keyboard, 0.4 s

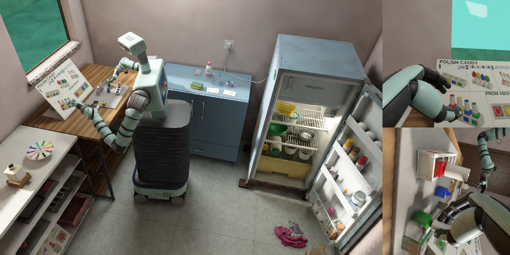R -646 1302 1997, -81 57 -10, 10 -3 -99, 11, tips 11 25 104, 19 48 105, 5 51 104. L -743 1192 1549, -34 45 83, 86 51 8, 37, tips 12 -14 104, 18 -65 105, 4 -64 105. Base. Camera 2125, 2 67 74, 100 -3 0

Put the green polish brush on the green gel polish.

R> a2 s2 e30 x11 L> x1
